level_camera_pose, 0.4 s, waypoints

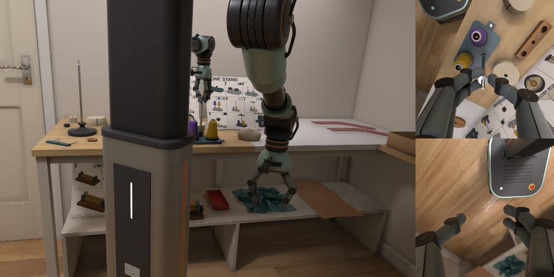R 194 384 778, 0 100 0, -89 0 45, 59, tips 0 -39 145, 12 38 146, -12 38 146. L -16 203 1378, 0 100 0, -69 -1 73, 7, tips 0 13 145, 12 -10 147, -12 -12 147. Base. Camera 1151, 2 27 96, 100 -6 0
R548596444500600500411500545059t500500500i500500500m500500500 L496551594500600500431499573007t500500500i500500500m500500500 B500500500

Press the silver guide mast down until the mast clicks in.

R548596444500600500411500545060 L496550595499600500431499573000t500498500i500501499m500501500
